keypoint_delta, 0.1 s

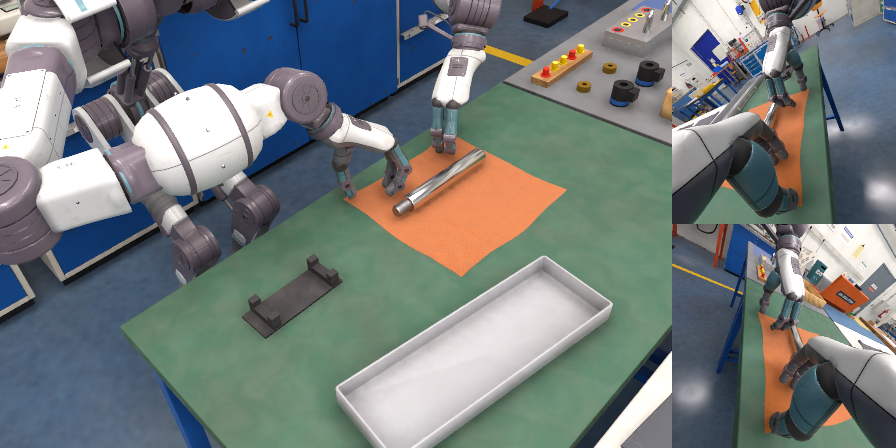R 9 719 912, 1 100 -2, 98 -1 21, 50, tips 22 23 153, 30 93 155, 5 93 154. L 171 720 1062, 0 100 -2, 31 2 95, 50, tips 21 -23 153, 30 -93 155, 6 -94 154. Camera 744, -5 66 75, 100 7 0

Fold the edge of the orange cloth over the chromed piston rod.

R500502500496500499504500501t500500500 L500502499502500504499500496t500500500m500500500
